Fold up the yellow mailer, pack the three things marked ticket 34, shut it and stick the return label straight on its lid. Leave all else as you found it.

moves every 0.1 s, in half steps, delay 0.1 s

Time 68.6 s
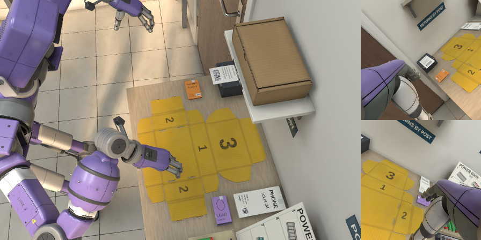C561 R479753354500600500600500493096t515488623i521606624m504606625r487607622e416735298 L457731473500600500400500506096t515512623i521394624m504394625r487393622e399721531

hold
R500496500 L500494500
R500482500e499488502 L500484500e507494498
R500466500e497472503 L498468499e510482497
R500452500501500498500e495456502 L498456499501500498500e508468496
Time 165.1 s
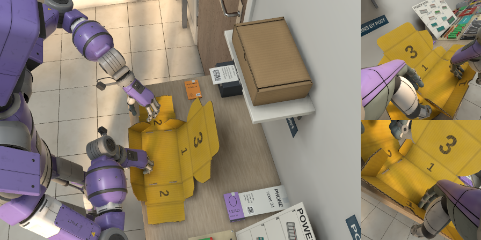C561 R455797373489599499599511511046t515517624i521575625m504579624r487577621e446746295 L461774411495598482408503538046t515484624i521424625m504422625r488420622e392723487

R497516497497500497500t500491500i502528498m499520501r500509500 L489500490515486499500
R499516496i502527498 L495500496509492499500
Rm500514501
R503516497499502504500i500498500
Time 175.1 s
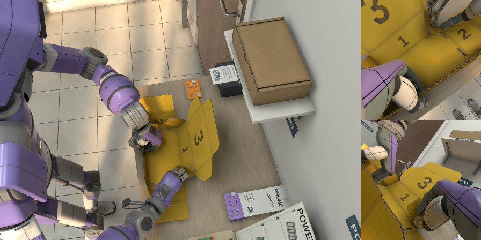C561 R492791358538577552545436562010t515535624i521559625m504559625r487560621e418744266 L461797389454589495412454491010t515468624i521443623m504443623r488443621e418751451

R511500436510474495500t500486500i500514500m500513500r500511500e520474486
R471496437507492498500t500486500i500514500m500514500r500512500
R422496444508512501500r500509500
R396494445510524501500
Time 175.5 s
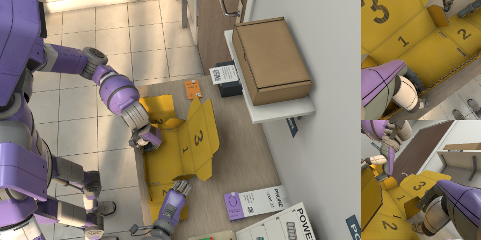C561 R492791346533570563533429562035t515522625i521572626m504572625r487571621e419740262 L461797389454589495412454491011t515469625i520443623m504443622r488443621e418751451

R397494448508526501500
R397494448508526503500
R407492462505522504500
R437486510492512504500
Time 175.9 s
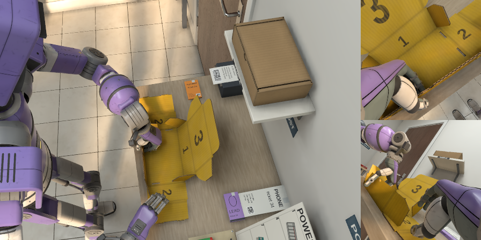C561 R472789335542567561543426551044t515518624i521576625m504577625r487576621e393736255 L461797389454589495412454491011t515469625i520443623m504443622r488443621e418751451

R474482557482500502500
R514486577482490502500
R538496574487484502500
R555500557493476502500
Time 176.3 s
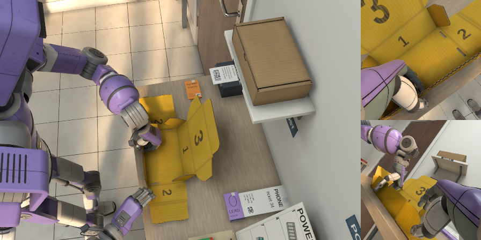C561 R464786342543572554546431556044t515518624i521576625m504577625r487576621e387736255 L461797389454589495412454491011t515469625i520443623m504443623r488443621e418751451

R558500541497468501500
R552500533500464500500e626476503
R540500537500460500500e609480514
R523500537499460502500
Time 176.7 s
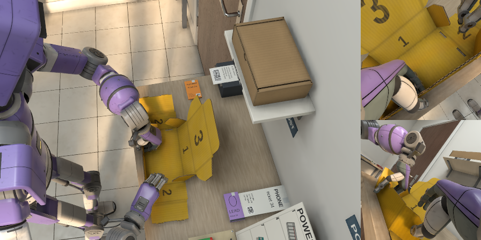C561 R475786352531574560534433566045t515517625i521576625m504577625r487576621e411734256 L461797389454589495412454491011t515469625i520443623m504443622r488443621e418751451

R515498537499460502500
R505500535500460500500
R500500536500460500500
R494500536500460500500
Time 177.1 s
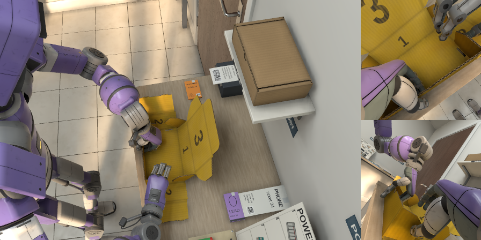C561 R477786359513574566514433573045t515517625i521576625m504577625r487576621e428732262 L461797389454589495412454491011t515469625i520443623m504443622r488443621e418751451

R490500537500462500500
R483500532500464500500
R480500527500468500500
R485500520500476500500t500502499
